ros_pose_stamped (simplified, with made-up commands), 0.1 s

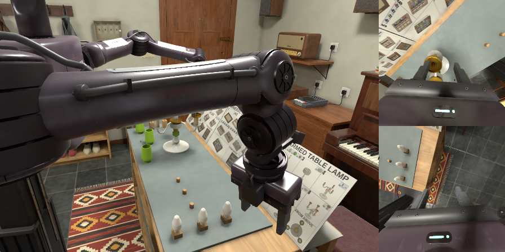R 530 -360 370, 18 11 -98, 53 -85 0, 68. L 568 462 280, 0 0 -100, -58 -82 0, 61. Base. Camera 325 -672 714, 16 90 -41, 99 -17 1
right_pose: {position: {x: 0.5301, y: -0.3604, z: 0.3698}, orientation: {x: -0.956, y: -0.275, z: -0.102, w: 0.029}}
right_gripper: {position: 0.0680}
left_pose: {position: {x: 0.5682, y: 0.4622, z: 0.2803}, orientation: {x: -0.953, y: 0.302, z: 0.000, w: 0.002}}
left_gripper: {position: 0.0611}
base: {forward: 0.0000, left: 0.0000, turn_left: 0.000}

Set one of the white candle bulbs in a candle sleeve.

right_pose: {position: {x: 0.5301, y: -0.3605, z: 0.3697}, orientation: {x: -0.956, y: -0.275, z: -0.102, w: 0.029}}
left_pose: {position: {x: 0.5607, y: 0.4130, z: 0.2719}, orientation: {x: -0.953, y: 0.303, z: 0.001, w: 0.001}}
left_gripper: {position: 0.0540}
